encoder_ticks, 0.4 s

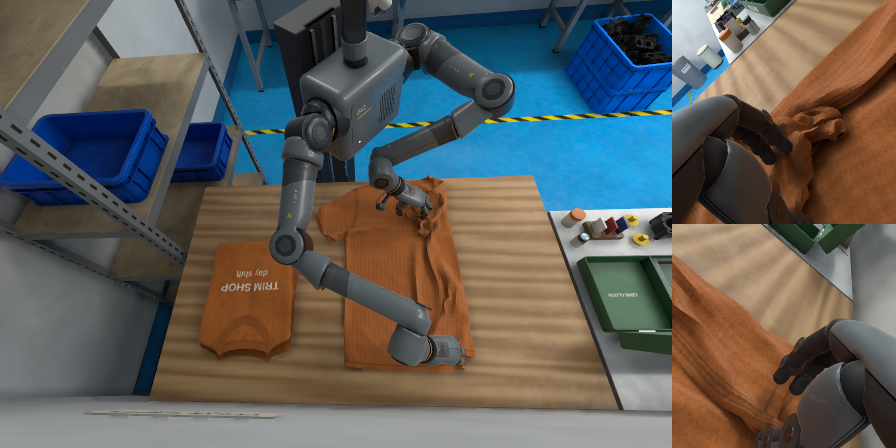R joints 34 60 -34 79 88 -52 -31, 652 -348 35, 3 4 -100, 76 65 5, 43, tips 17 17 124, 26 76 125, 6 77 125, -15 77 121. L joints 93 14 -107 126 63 -101 170, 339 -49 36, 4 4 -100, -82 -57 -6, 59, tips 17 -9 124, 27 -84 125, 6 -85 125, -16 -85 121. Torso joints 594. Base. Camera 565 -568 957, -38 30 -87, 73 68 -8
2438,2730,1661,2951,3048,1455,1691,43,17,17,124,26,76,125,6,77,125,-15,77,121,3110,2208,827,3477,2768,903,3984,59,17,-9,124,27,-84,125,6,-85,125,-16,-85,121,594,0,0,2048

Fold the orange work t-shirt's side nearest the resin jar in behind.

2431,2717,1656,2939,3042,1467,1681,43,17,17,124,26,76,125,6,77,125,-15,77,121,3097,2196,808,3460,2750,914,3989,60,17,-9,124,27,-85,125,6,-84,125,-16,-86,121,594,0,0,2048
